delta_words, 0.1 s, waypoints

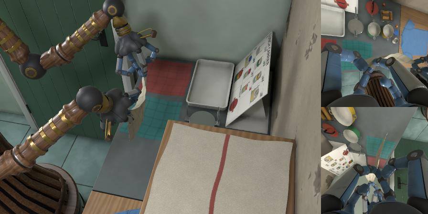R -191 1020 875, 26 82 50, -64 -24 73, 0, tips 0 -4 175, 34 0 132, 2 10 177, -34 0 132. L -134 1004 1065, 31 89 -34, 51 -46 -72, 0, tips 0 6 176, 34 0 132, -2 -10 177, -34 0 132. Base. Camera 2155, -5 75 66, 100 6 0

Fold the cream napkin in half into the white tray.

R right 2 down 1 tipnear 6 ccw 6 tipright 3t500506497i500500500m498488493r500500500 L down 5 away 3 ccw 4 tipleft 2 open 1t500493496i500500500m502510494r500500501
